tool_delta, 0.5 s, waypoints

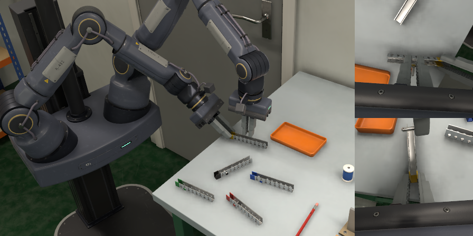R 48 928 1106, 63 67 -39, -53 0 -85, 13. L 102 883 1052, -7 100 1, -86 -7 50, 8. Camera 945, -7 61 79, 99 12 0

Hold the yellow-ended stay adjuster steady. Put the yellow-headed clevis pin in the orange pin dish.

R500500500500500500487 L426416506507509491492
